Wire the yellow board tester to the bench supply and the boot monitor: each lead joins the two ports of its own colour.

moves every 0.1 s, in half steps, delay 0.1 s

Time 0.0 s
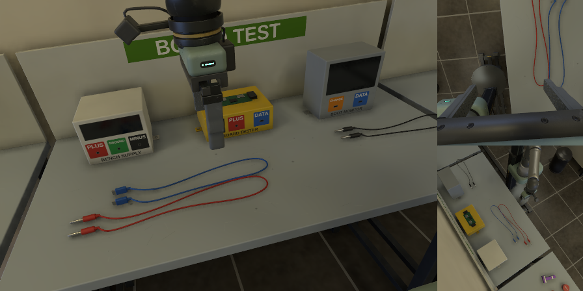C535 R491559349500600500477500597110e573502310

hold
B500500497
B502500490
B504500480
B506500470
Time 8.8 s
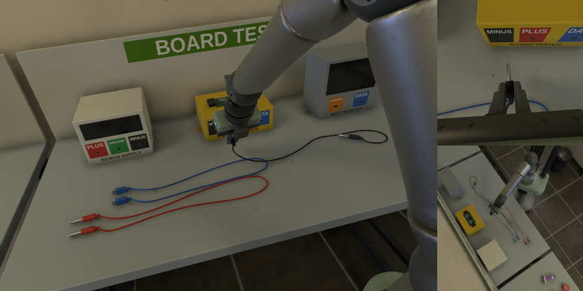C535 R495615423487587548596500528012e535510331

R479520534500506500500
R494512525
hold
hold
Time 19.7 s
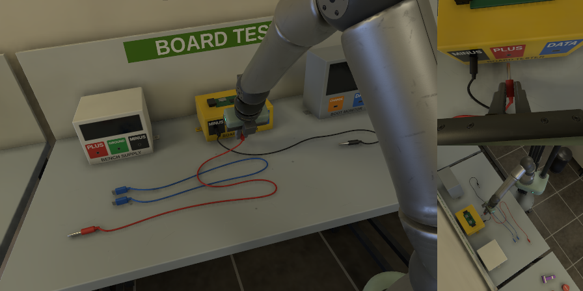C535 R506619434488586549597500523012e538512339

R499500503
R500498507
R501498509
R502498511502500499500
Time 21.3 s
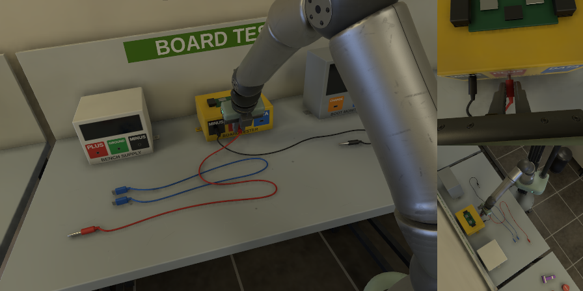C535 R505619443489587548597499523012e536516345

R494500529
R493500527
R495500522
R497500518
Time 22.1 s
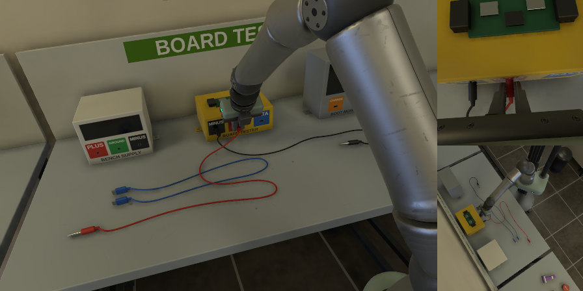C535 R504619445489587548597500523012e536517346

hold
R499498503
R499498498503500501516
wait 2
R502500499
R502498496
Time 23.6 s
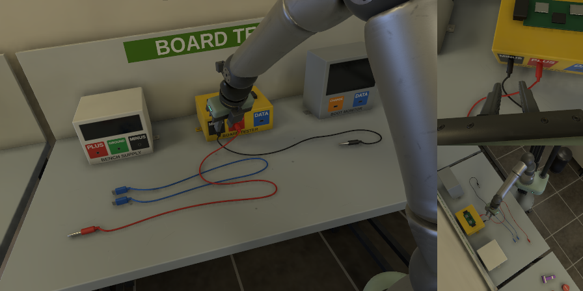C535 R489608427473586543585499553028e545509336

R430502451498448501500
R433502454500446500490
R434502456500444500500
R435502455498446501500
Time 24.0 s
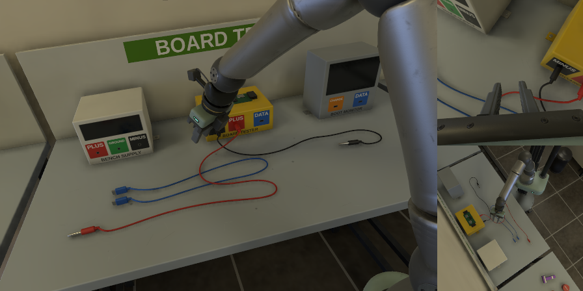C535 R474608416459586529556499583018e549510342

R437502454498446501500
R436500452500446500500
R433502452500446500500
R429502449500446500500
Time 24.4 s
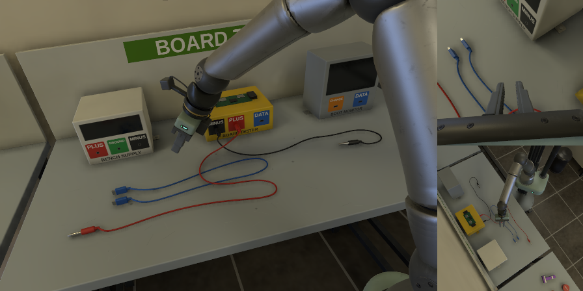C535 R460608406451587510518499598018e548514350

R423504446500448500500
R420504441500452500500
R425510445498462501500
R435516455498474501500
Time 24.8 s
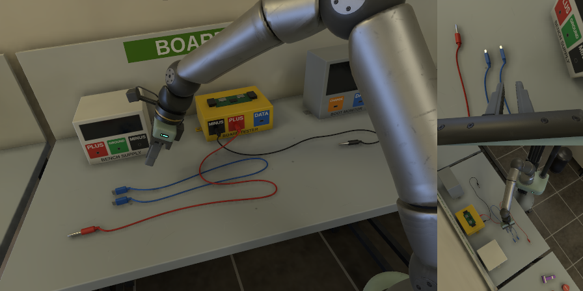C535 R443609393451587490480499598018e540521357

R452524471500484500500
R469526484
R484518493
hold
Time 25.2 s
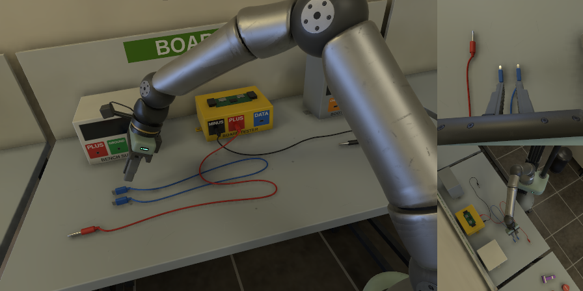C535 R433614387452587485470500595018e534526359

hold
hold
R489508497495500499500
R477516493489502497500
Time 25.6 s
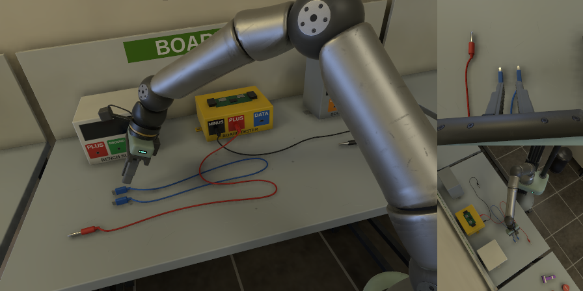C535 R433614387452587485470500595018e534526359

R473522491486502497500
R476524491486502497500
R484524496489502497500
R495522499
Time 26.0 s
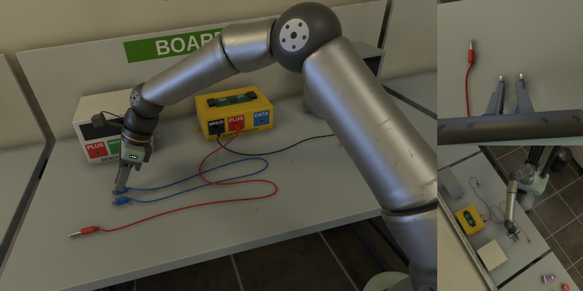C535 R427620385455586476472512595018e528533363

R499518498
R498516501
R499508505
R497506511
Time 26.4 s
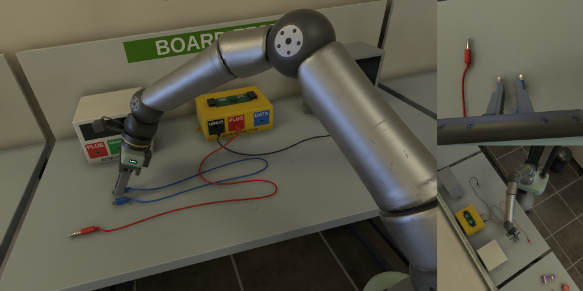C535 R427622385454586476472512595018e528534364

R495508515
R496508516502500499500
R497512514510500501500
R497516511518500503500
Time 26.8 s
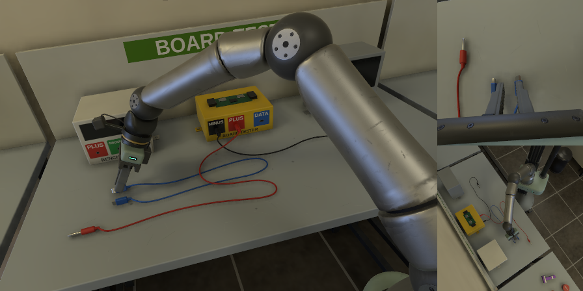C535 R426622389454586478472510595019e527536365

R498516508525500506500
R498512508531502509500
R499502510531504509500
R497502511526508505500
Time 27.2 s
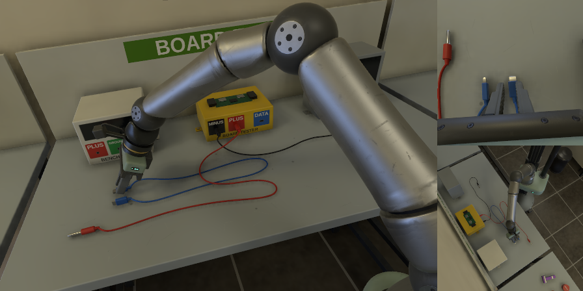C535 R425625391448585498473486595018e527530359

R496502512516508504500
R495500510507508503500
R499504510492506498500
R498508501480502494500
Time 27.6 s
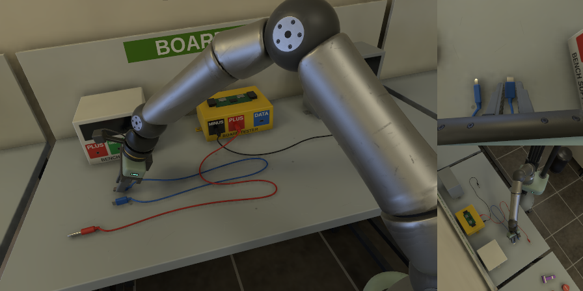C535 R425625393447585505479481596018e526529357

R499510503473500493500
R499508503471500494500
R500504500482500497500
hold
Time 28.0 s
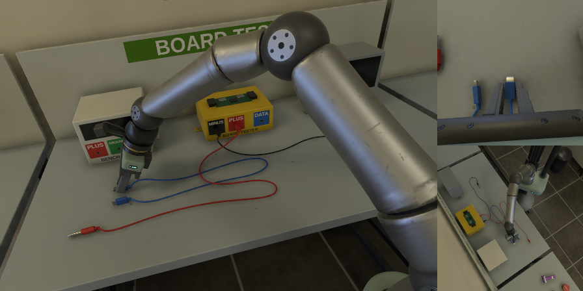C535 R424627393451586490479499598019e525535362

hold
R500500500500500500482
hold
hold
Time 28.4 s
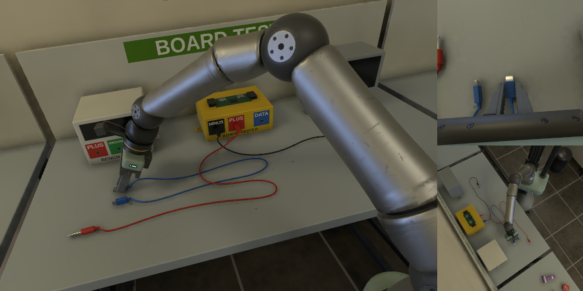C535 R425627393451586489479500598016e525535363

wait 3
R508478505
R520454509500502500500
R540440516500508500500
R559442525500516500500
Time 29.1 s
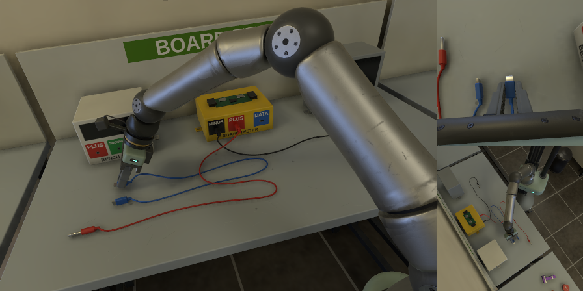C535 R428620395451586490480500598016e530530361

R578456532500526500500
R592474536500532500500
R596488535500538500500
R600496538499544498500
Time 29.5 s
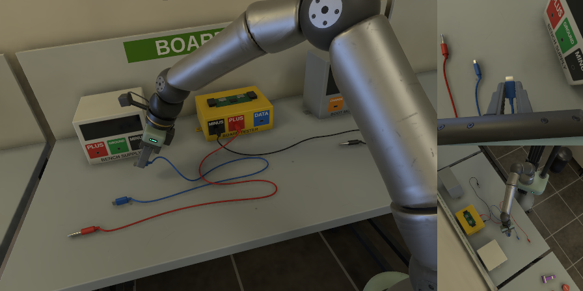C535 R446612402449586501501499600016e543519354

R600502538499548498500
R601502539500550500500
R600500538500552500500
R601500539500554500500
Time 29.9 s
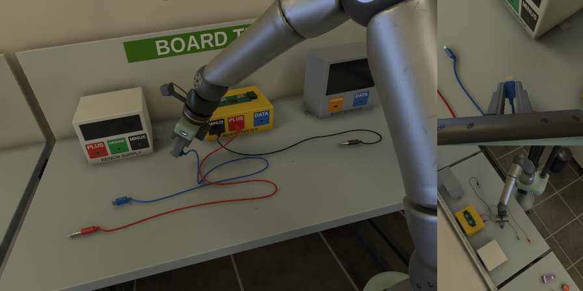C535 R465612409452586517533500594016e549513347

R603502538500554500500
R603502538499554498500
R602500537499554498500
R602500537500552500500
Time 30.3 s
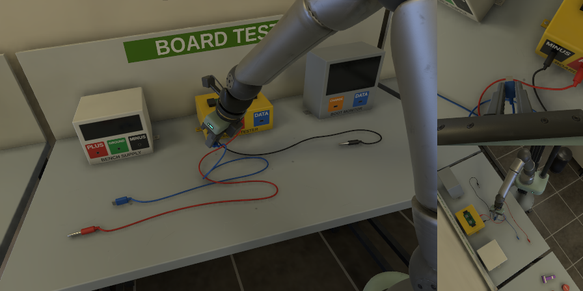C535 R488612418463586534569501573016e552508339

R604502537500548500500
R603502538500544500500
R598506541499538498500
R590510548501532497500
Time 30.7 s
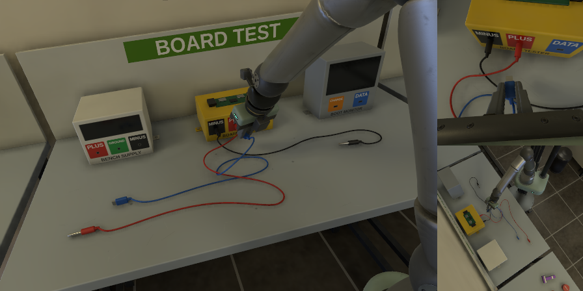C535 R511612427477586545591501542016e552506334

R564516555502522499500
R537520557500514500500
R512522551500508500500
R497518537
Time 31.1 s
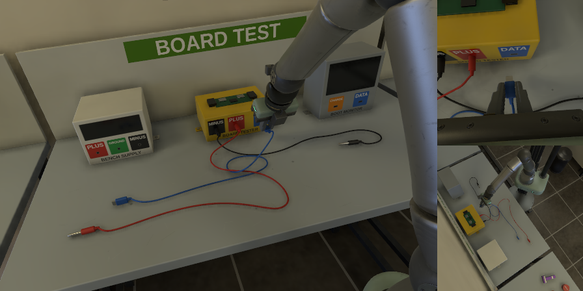C535 R526616440487586549597501524016e550510343

R495508519
R499502505
hold
hold
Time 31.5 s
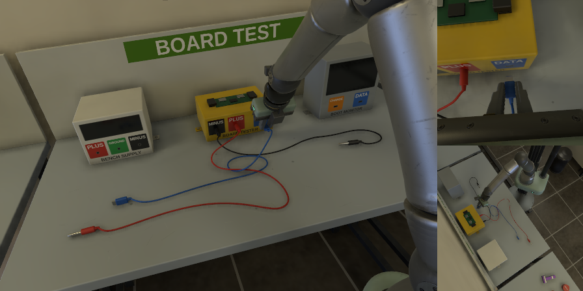C535 R525618443487586549597501524016e549512346

R500500504
R499500510
R500500512500502500500
R499500510
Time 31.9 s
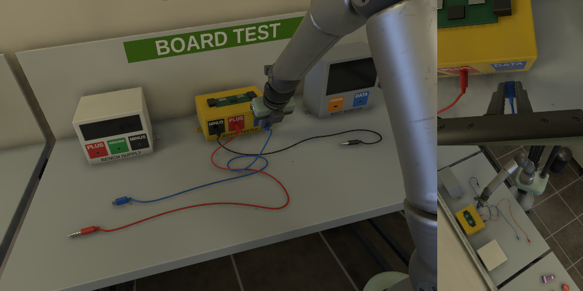C535 R525618445488586549597501523016e549512347

R497500511
R498500513
R498500513
R497500514
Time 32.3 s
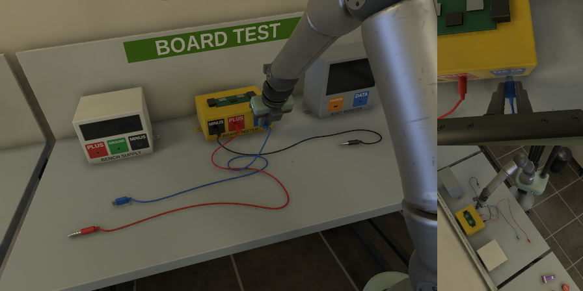C535 R525618447488586549597501523016e549513348

R497500514
R497500514
R495500519
R494500525
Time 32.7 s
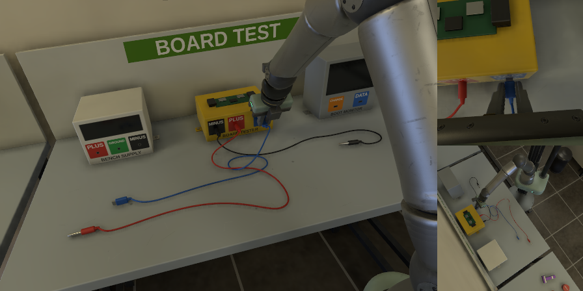C535 R524618449488587548597501523016e548514349

R493500527
R493500527
R495500522
R496500516
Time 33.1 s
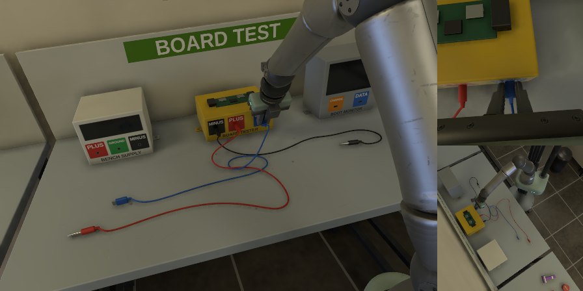C535 R524618450488588547597501523016e547515351

R497500511
R499500505
hold
hold
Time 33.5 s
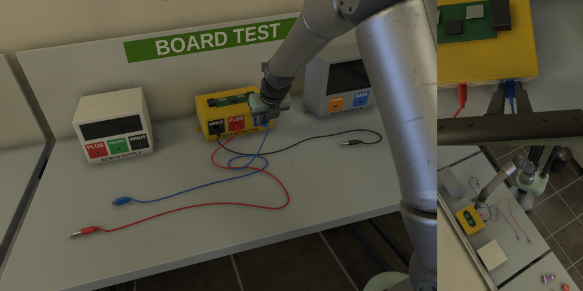C535 R524618450488587548597501523016e548515350

R500500500
R501500497503500501512
hold
hold
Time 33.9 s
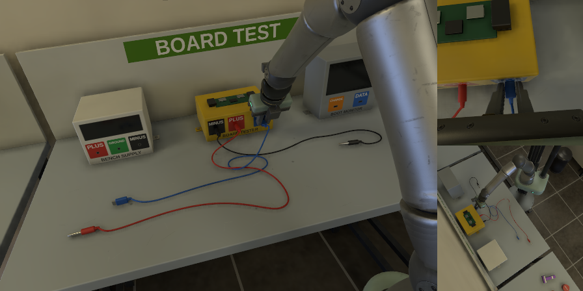C535 R524618450488586549597501523028e548514350

hold
R502496499
R504478488
R513460476500496500500
R538454466500482500500
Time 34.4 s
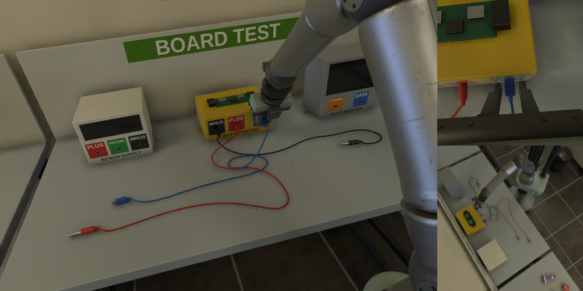C535 R525615448487586549597501524028e550511346

R564460463500470500500
R576474468497460499500e576478475
R573490474497454499500e565490488
R572500480500450500500e564498498
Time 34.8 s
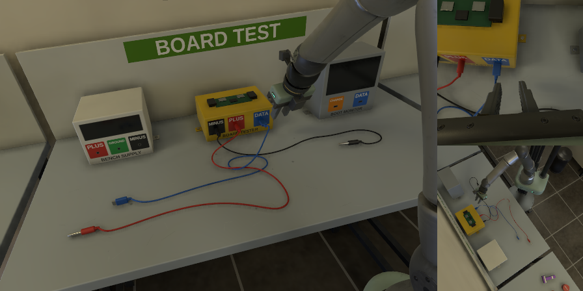C535 R537608441478586545590500543028e563507341

R576500479500446500500
R575502480500442500500
R573504481500442500500
R575502480500442500500
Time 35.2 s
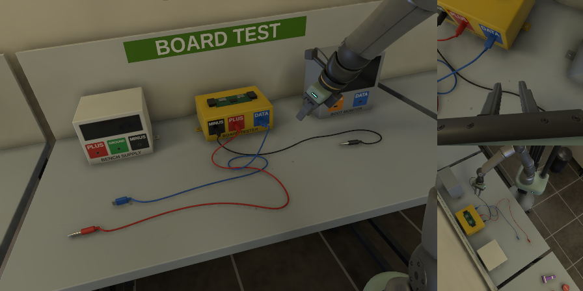C535 R553608437462586533566500575028e577507342

R576502479500442500500
R583504478500442500500
R589506477500442500500
R591508477500450500500
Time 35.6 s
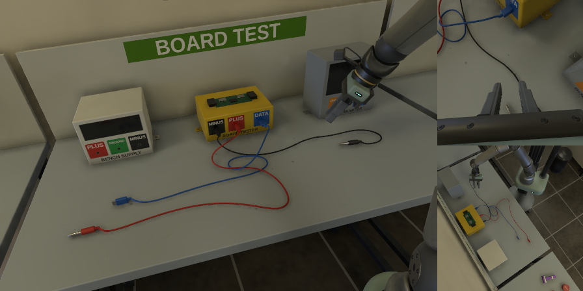C535 R573608432451586511522500598028e590513349

R587512478500460500500
R564520482502474499500
R533530489501488497500
R510528494499496498500
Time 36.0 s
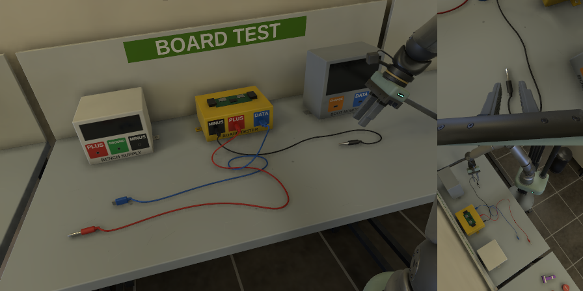C535 R589612427450586498496499600028e597518353

hold
hold
hold
R498504501
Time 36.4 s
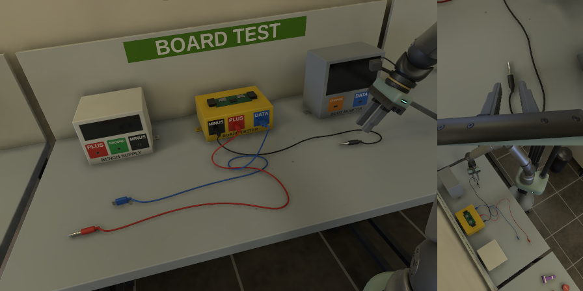C535 R590614427450587498495500600028e598518353

R491518501500496500500
R484534500500494500500
R484544500500492500500
R487544501500494500500
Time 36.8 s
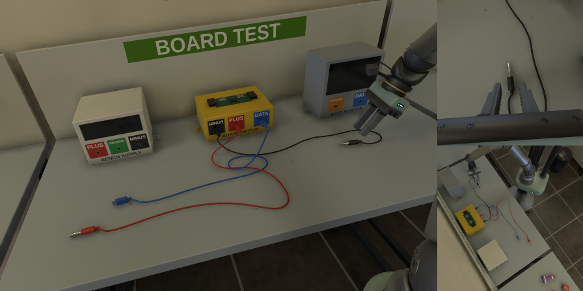C535 R588620427450587496492500600028e598520356

R491538501500496500500
R495524499
R497512499
hold
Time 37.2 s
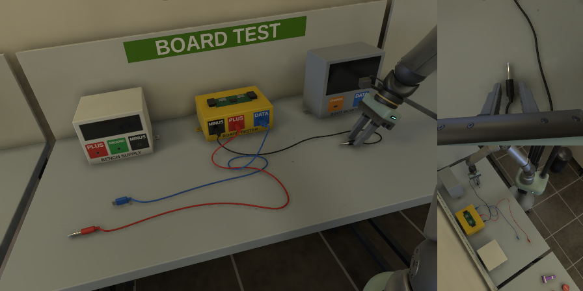C535 R586627427450587494489500599028e599523359

hold
R500500500500500500472
hold
hold
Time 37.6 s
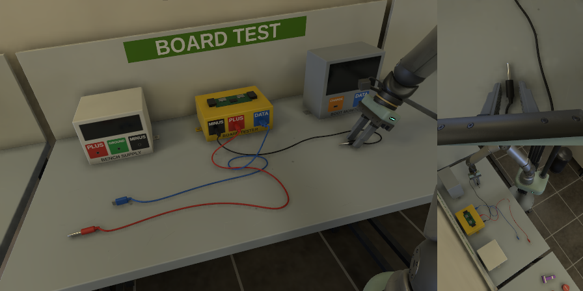C535 R586627427450587495489500599023e599523359

hold
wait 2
R492476498
R478454499500502500500
R455442495500506500500
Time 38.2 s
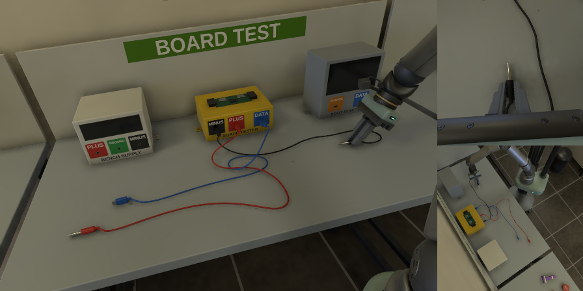C535 R584623427450587495489500599012e597520357

R435442493500510500500
R416454488500514500500
R403474486500518500500
R398490487500522500500
